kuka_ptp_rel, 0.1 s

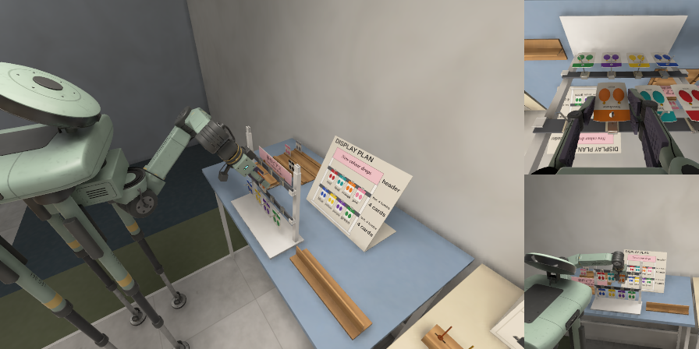R joints -37 121 63 112 85 103 91, 669 -165 252, 54 11 -84, -18 98 1, 51. Torso joints 604. Base. Camera 499 -782 747, 22 77 -60, 95 -32 -7

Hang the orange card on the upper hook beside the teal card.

PTP_REL {A1 0.02, A2 -0.07, A3 0.19, A4 -0.24, A5 0.19, A6 -0.11, A7 0.28}
GRIP(45.2)
